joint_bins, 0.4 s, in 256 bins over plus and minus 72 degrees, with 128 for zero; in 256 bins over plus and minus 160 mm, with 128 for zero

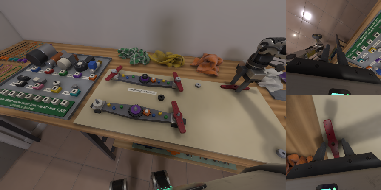R joints 98 71 -118 65 -79 73 -83, 434 -559 867, 0 -1 -100, -96 27 0, 50. L joints 98 97 -83 119 -83 104 -73, 301 430 1014, 0 0 -100, 100 -10 0, 24. Torso joints 399. Base. Head -10 49. Camera 116 -13 1268, 64 -11 -76, -17 -99 0

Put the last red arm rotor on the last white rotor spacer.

128 128 128 128 128 128 128 23 128 128 128 128 128 128 128 56 128 128 128 128 128 128
